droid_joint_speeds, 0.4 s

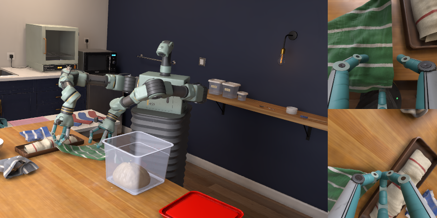R joints 103 51 -110 93 -124 89 -55, 578 -364 959, 23 -13 -96, -32 -95 5, 0, tips 0 -9 146, 4 1 143, -6 6 145. L joints 103 -23 -115 98 -137 73 25, 397 -244 908, 46 -25 -85, -4 -96 26, 74, tips 0 46 146, 38 -22 146, -40 -23 146. Torso joints 365. Base. Camera 1930 513 1579, -94 -25 -25, -28 96 9

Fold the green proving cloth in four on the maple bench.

[0.00, 0.00, 0.00, 0.00, 0.00, 0.00, 0.00, 1.00, 0.000, 0.000, 0.000, 0.000, 0.000, 0.000, 0.000, 0.000, 0.000, 0.03, 0.01, 0.03, 0.02, 0.06, 0.02, -0.04, 0.62, 0.000, -0.012, 0.001, -0.013, 0.006, 0.000, 0.008, 0.005, 0.000, 0.000, 0.000, 0.000, 0.000]
